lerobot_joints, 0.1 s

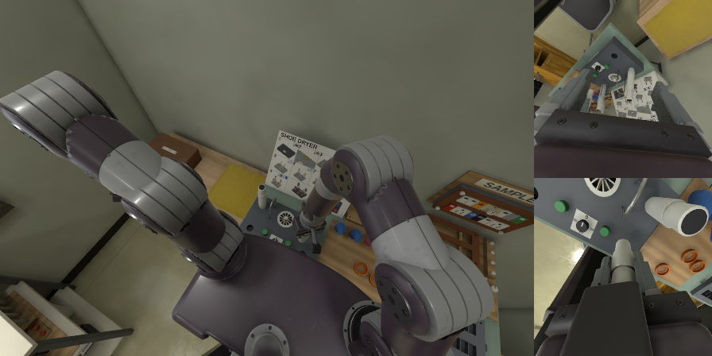R joints -44 29 36 110 -7 5 10, 274 19 224, 1 -1 -100, 66 -75 1, 35. L joints 85 15 29 109 22 49 -158, 144 436 353, 25 -37 -90, 82 57 -1, 94. Torso joints 895. Base. Camera 2 34 976, 47 24 -85, 45 -89 0
{"right_j1.pos": -44.5, "right_j2.pos": 28.6, "right_j3.pos": 36.2, "right_j4.pos": 109.6, "right_j5.pos": -6.8, "right_j6.pos": 5.4, "right_j7.pos": 9.6, "right_grip.pos": 37, "left_j1.pos": 85.1, "left_j2.pos": 15.1, "left_j3.pos": 29.3, "left_j4.pos": 109.2, "left_j5.pos": 21.6, "left_j6.pos": 49.5, "left_j7.pos": -157.5, "left_grip.pos": 100, "t1.pos": 894.8, "forward.pos": 0.0, "left.pos": 0.0, "turn_left.pos": 0.0}

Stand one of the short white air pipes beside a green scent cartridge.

{"right_j1.pos": -51.9, "right_j2.pos": 34.8, "right_j3.pos": 32.9, "right_j4.pos": 103.7, "right_j5.pos": -1.0, "right_j6.pos": 8.3, "right_j7.pos": 3.8, "right_grip.pos": 0, "left_j1.pos": 85.1, "left_j2.pos": 15.1, "left_j3.pos": 29.3, "left_j4.pos": 109.2, "left_j5.pos": 21.6, "left_j6.pos": 49.5, "left_j7.pos": -157.6, "left_grip.pos": 100, "t1.pos": 894.8, "forward.pos": 0.0, "left.pos": 0.0, "turn_left.pos": 0.0}
